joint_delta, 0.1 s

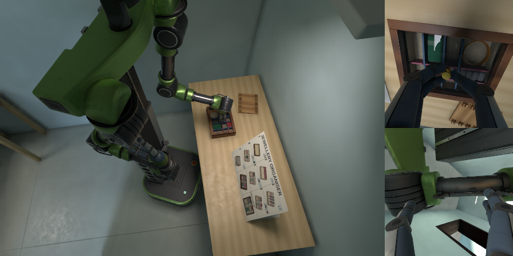R joints 7 -43 129 0 104 0, 66 -219 1421, -76 9 64, -63 8 -77, 126, tips 0 -75 146, 12 74 147, -12 74 147. L joints 6 -16 95 -34 -92 -68, 313 297 881, 3 -6 -100, -43 90 -7, 6, tips 0 10 144, 12 -13 146, -12 -12 146. Torso joints 841. Base. Camera 409 -474 2184, -17 43 -88, 96 29 -4

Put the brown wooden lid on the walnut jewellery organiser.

L500502487502507519494t500473485i500526486m500524487 B500500500
